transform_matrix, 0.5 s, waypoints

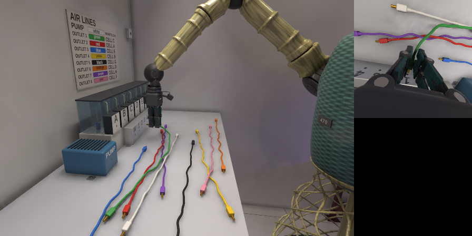R 794 -263 83, 0 0 -100, 24 97 0, 13. Base. Camera 689 629 379, 0 -96 -29, -100 0 1
matrix: -0.971 0.239 0.003 0.794 0.239 0.971 -0.003 -0.263 -0.004 -0.002 -1.000 0.083; gripper: 0.013
base: 0.000 0.000 0.000

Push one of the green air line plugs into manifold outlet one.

matrix: -0.988 0.152 0.002 0.806 0.152 0.988 -0.001 -0.273 -0.002 0.000 -1.000 0.053; gripper: 0.007
